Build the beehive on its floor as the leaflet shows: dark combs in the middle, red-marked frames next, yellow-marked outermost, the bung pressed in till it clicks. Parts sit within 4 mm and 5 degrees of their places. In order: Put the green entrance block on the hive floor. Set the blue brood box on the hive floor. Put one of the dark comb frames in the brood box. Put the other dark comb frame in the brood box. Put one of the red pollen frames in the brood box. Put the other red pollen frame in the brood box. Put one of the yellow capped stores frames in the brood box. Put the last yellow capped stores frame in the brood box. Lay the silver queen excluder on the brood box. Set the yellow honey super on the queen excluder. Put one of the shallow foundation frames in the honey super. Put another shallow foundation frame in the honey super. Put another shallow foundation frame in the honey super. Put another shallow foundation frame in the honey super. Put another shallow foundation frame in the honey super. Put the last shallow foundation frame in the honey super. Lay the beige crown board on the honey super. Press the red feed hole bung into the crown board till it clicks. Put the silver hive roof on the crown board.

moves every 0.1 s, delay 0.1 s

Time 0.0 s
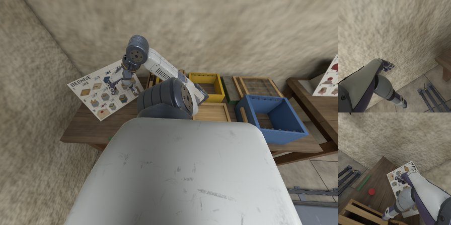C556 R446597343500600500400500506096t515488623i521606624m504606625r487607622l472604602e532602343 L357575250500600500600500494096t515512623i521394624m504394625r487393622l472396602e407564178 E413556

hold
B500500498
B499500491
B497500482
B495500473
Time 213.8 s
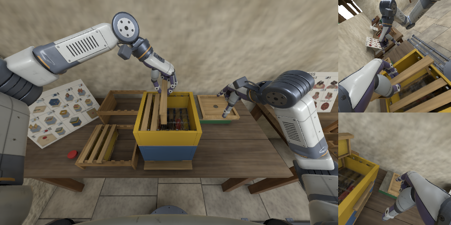C546 R556580339475595516506485599071t515488623i515603624m506543574r490540566l478539560e616597273 L494565342500600500400500501019t515470624i524436625m507436625r490457556l478458551e402536305 E500546

L500513499501500500500
L500518499
L499519500
L499522500
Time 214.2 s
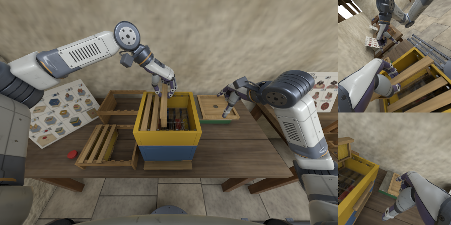C546 R556580339475595516506485599071t515488623i515603624m506543574r490540566l478539560e616597273 L494569342500600501400500501019t515470624i524436625m507436625r490457556l478458551e401538305 E500546

L498526500e494509498
L497530500
L496531500
L497526500
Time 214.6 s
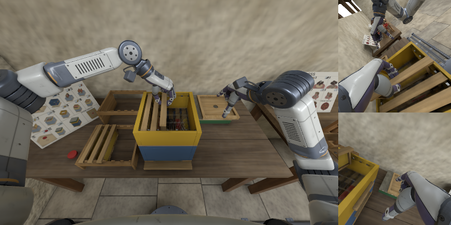C546 R556580339475595516506485599071t515488623i515603624m506543574r490540566l478539560e616597273 L493581342500600501400500501019t515470624i524436625m507436625r490457556l478458551e399542305 E500546

L498519500
L500514500
L500512500
L500507500
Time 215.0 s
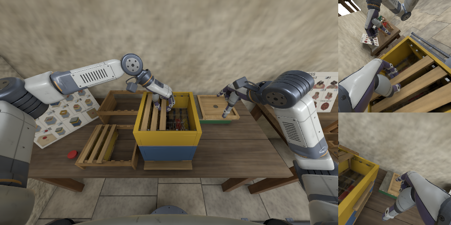C546 R556580339475595516506485599071t515488623i515603624m506543574r490540566l478539560e616597273 L493589342500600501400500501019t515470624i524436625m507436625r490457556l478458551e398547304 E500546

hold
hold
Lt501488497i499507499m499507498
Lt500496499i500502499m500502499
Lt500501500i500499500m500499500
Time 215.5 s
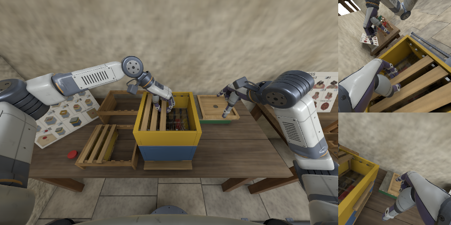C546 R556580339475595516506485599071t515488623i515603624m506543574r490540566l478539560e616597273 L493591342500600501400500501019t515470624i524436625m507436625r490457556l478458551e398548304 E500546

Lt500503500i500497500m500497500
Li500498500
hold
hold
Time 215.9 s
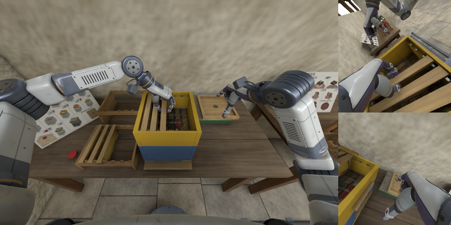C546 R556580339475595516506485599071t515488623i515603624m506543574r490540566l478539560e616597273 L493590342500600501400500501022t515471624i524433625m507433626r490457556l478458551e398548304 E500546

L500500500t500503501
L500497500t500504501
L499488500
L498478500t500504500e500488499
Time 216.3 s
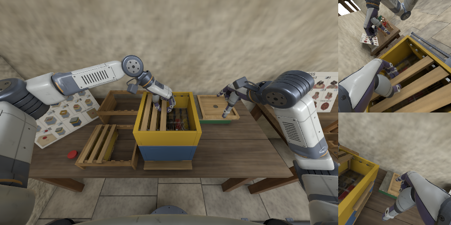C546 R556580339475595516506485599071t515488623i515603624m506543574r490540566l478539560e616597273 L493589342500600501400500501025t515472624i524433625m507432626r490457556l478458551e398548305 E500546

L492472499r500500501l500500501e496485496
L484472498t500500499r500502504l500501504
L469482496t500499500r500501503l501503504
L455493494r500502506l500501504
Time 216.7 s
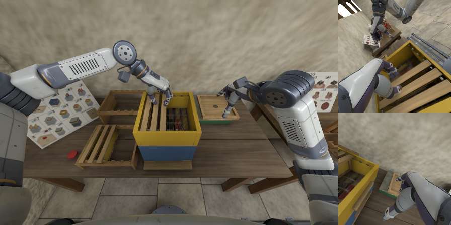C546 R556580339475595516506485599071t515488623i515603624m506543574r490540566l478539560e615597273 L488579341500600501400500501027t515475624i524433625m507432626r490458558l478459553e396543303 E500546

L445501494499500500500l500500502e464506471
L442502494r500500504l500500502e465504468
L443502493r500500502l501500502
L446504493r500500502
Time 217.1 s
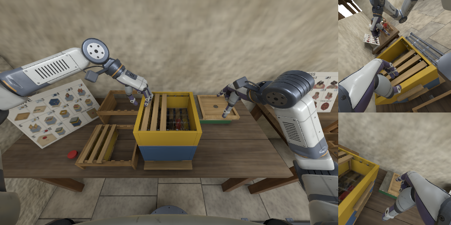C546 R556580339475595516506485599071t515488623i515603624m506543574r490540566l478539560e616597273 L469578339501600501400501500027t515474624i524433625m507432626r490460563l478460556e382545292 E500546

L447513494r500500502l501500502
L451524494r500500502
L456534495499499501500e482510472
L462542496l500501501
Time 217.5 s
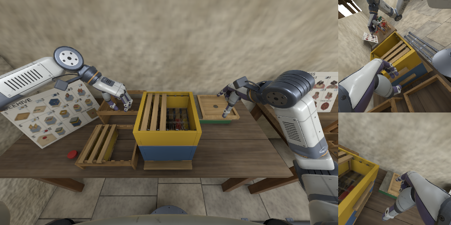C546 R556580339475595516506485599071t515488623i515603624m506543574r490540566l478539560e616597273 L447583336501600501400501500027t515474624i524433625m507432626r490460566l479460558e371549278 E500546

L467545497
L468547497
L468547496
L467547496
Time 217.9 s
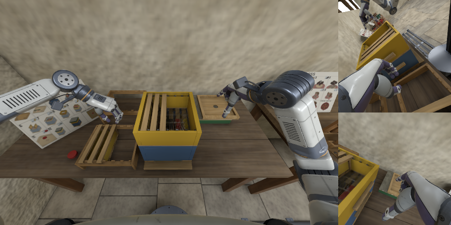C546 R556580339475595516506485599071t515488623i515603624m506543574r490540566l478539560e616597273 L430604334500600500400500500027t515474624i524433625m507432626r490460566l478461559e366555269 E500546

L467546496
L468547496e497508491
L470548496e498507493
L472547497
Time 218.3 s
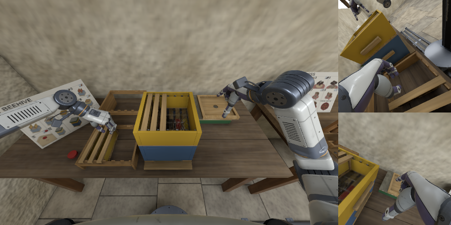C546 R556580339475595516506485599071t515488623i515603624m506543574r490540566l478539560e616597273 L417624333500600500400500500027t515474624i524433625m507432626r490460566l478461559e364559263 E500546

L479546498
L489541499
L496532500
L499521500
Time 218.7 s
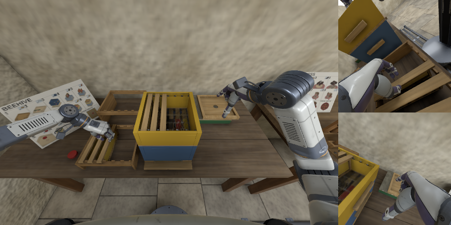C546 R556580339475595516506485599071t515488623i515603624m506543574r490540566l478539560e616597273 L410642332500600500400500500027t515474624i524433625m507432626r490460566l478461559e364564263 E500546

L501509500
hold
hold
Lt500495500i500505500m500506500
L499500500
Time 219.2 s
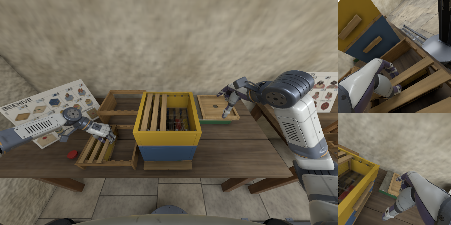C546 R556580339475595516506485599071t515488623i515603624m506543574r490540566l478539560e616597273 L410646332500600500400500500027t515474624i524433625m507432626r490460566l478461559e365566264 E500546

Li499505500m500506500
Lt500497499i499501500m499502499
L500500500t500490497i499504498m499505497r500500498l501499498
L500498500t501483495i499507498m499508496r500500497
L500489500t502482494i499507497r500500497l501499497
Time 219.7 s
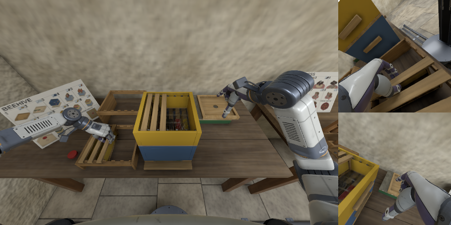C546 R556580339475595516506485599071t515488623i515603624m506543574r490540566l478539560e616597273 L409646332500600500400500500021t515472624i524436625m506436626r490460566l479461559e365566264 E500546

L500476500t502483495i499508498m500509497r500500497
L500461500r500500497l500500498
L501450500t501484495m500509496r500500497l500500498e495483493
L502444500r500500497l500500498e495483491
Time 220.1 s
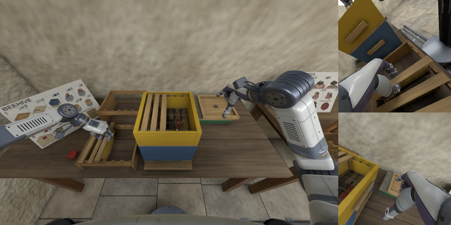C546 R556581339475595516506485599071t515488623i515603624m506543574r490540566l478539560e616597273 L409637332500600500400500500019t515470624i524436625m506436626r490460562l479460556e364563262 E500546

L504443500e496484493
L511445501r500499497l500499498
L520447502
L528450503
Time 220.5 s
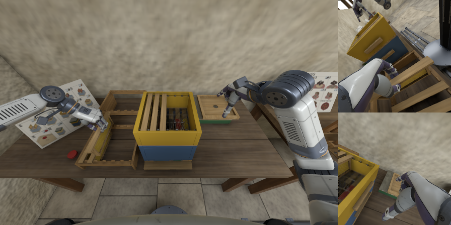C546 R556580339475595516506485599071t515488623i515603624m506543574r490540566l478539560e616597273 L411613332500600500400500500019t515471624i524437625m507437625r490460559l478460553e362556259 E500546

L533453504r500499498l500499498
L535455504
L535454504
L534454504r499498499e510485521
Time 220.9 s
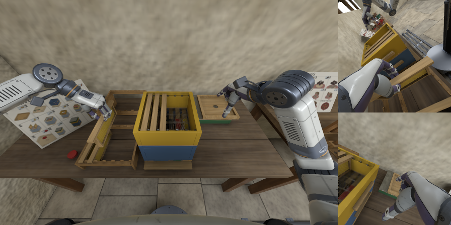C546 R556580339475595516506485599071t515488623i515603624m506543574r490540566l478539560e616597273 L424593333500600500400500500019t515471624i524437625m507437625r490458556l478458551e364553265 E500546

L535455504e512482523
L536455504
L538458503
L543464504
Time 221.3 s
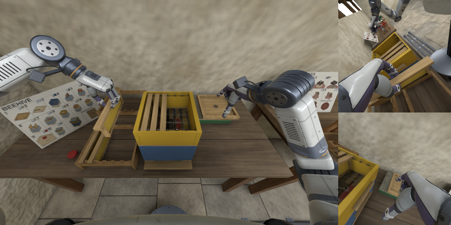C546 R556580339475595516506485599071t515488623i515603624m506543574r490540566l478539560e616597273 L437577335500600500400500500019t515471624i524437625m507437625r490457556l478458551e369546275 E500546

L548474505
L554485506e526487531
L557493506e528488530
L557498506e531490530
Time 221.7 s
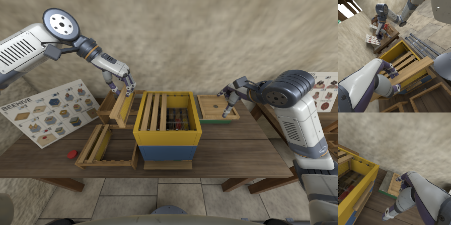C546 R556580339475595516506485599071t515488623i515603624m506543574r490540566l478539560e616597273 L458563337500600500400500500019t515471624i524437625m507437625r489457556l478458551e379540287 E500546

L557500506e534490529
L557500506e537490528
L557500506e538493526
L554500505e538493523
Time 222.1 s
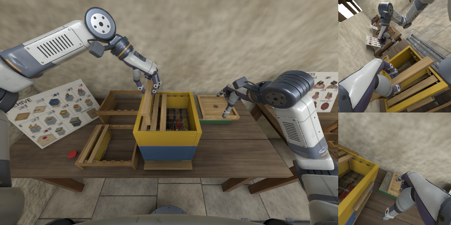C546 R556580339475595516506485599071t515488623i515603624m506543574r490540566l478539560e616597273 L482563339499600500400499500019t515471624i524437625m507437625r489457556l478458551e393536299 E500546

L548501505e536494519
L534503504501501499500e525497512
L519507502
L507505501
